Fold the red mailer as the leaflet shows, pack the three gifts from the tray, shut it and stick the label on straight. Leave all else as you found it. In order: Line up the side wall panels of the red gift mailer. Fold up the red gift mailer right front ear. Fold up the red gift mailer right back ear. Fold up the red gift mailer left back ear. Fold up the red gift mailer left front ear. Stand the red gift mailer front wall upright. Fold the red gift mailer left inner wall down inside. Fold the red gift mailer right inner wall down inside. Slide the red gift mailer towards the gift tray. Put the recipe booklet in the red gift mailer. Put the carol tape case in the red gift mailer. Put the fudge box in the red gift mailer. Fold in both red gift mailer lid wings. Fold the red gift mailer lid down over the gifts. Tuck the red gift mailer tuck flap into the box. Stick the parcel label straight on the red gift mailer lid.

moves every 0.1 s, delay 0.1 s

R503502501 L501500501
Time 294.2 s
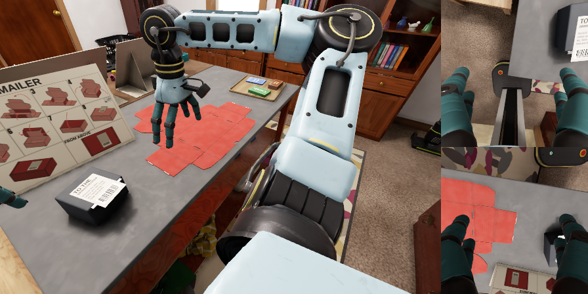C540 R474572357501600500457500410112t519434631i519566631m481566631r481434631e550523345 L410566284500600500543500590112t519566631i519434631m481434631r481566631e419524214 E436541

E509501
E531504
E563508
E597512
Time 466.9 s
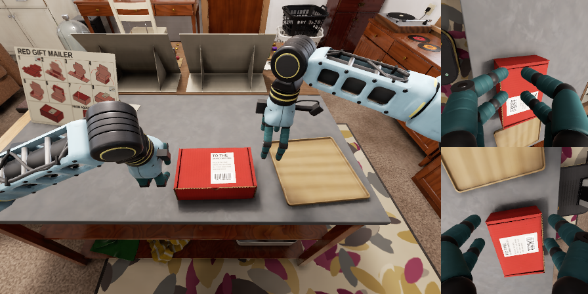C549 R533598344500600500487500401085t519449631i519551631m481551631r481449631e593548295 L462600322499593538497462592015t519516631i519484631m481484631r481516631e393575280 E500549

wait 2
L496499497t500513500i500487500m500488500r500512500
L492497494t500522500i500478500m500478500r500522500e492491495
L488496493i500480500e488486492
L487495492m500488500e487485491
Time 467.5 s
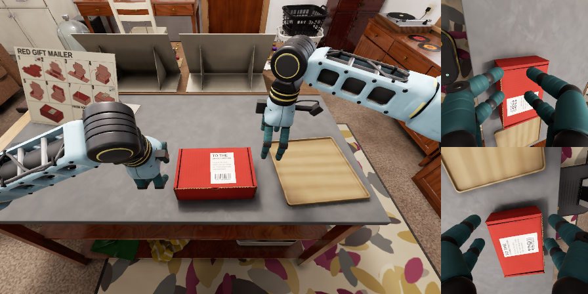C549 R533598344500600500487500401085t519449631i519551631m481551631r481449631e593548295 L461600321499593538497462592037t519527631i519475631m481474631r481526631e392574279 E500549

L487495493e489488491
L488495493e490490491
L488496494
L488496493
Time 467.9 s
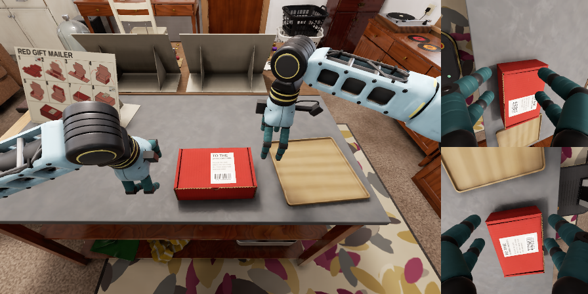C549 R533598344500600500487500401085t519449631i519551631m481551631r481449631e593549296 L456598319499592538496462592059t519537631i519463631m481463631r481538631e387570275 E500549

L491497495
hold
hold
hold
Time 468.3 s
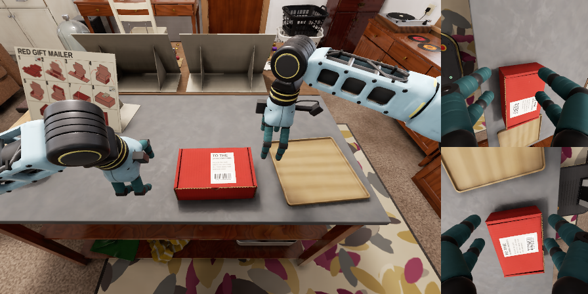C549 R533598344500600500487500401085t519449631i519551631m481551631r481449631e593549296 L453596318499593538497462592059t519537631i519462631m481463631r481538631e385568272 E500549

hold
hold
hold
hold
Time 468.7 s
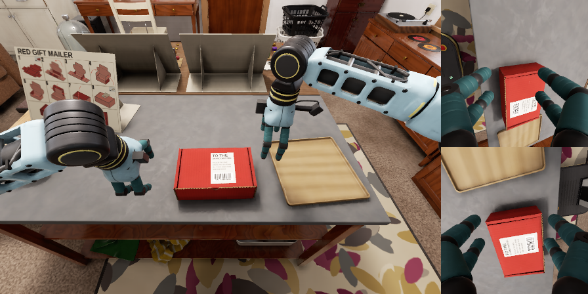C549 R533598344500600500487500401085t519449631i519551631m481551631r481449631e593549295 L453596318499593538497462593059t519537631i519462631m481463631r481538631e385568272 E500549

hold
hold
hold
hold
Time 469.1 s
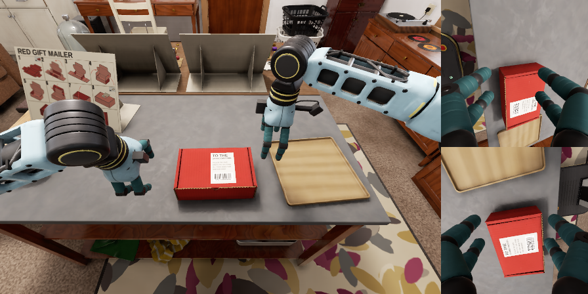C549 R533598344500600500487500401085t519449631i519551631m481551631r481449631e593549296 L453596318499593538497462592059t519537631i519462631m481463631r481538631e385568272 E500549

done
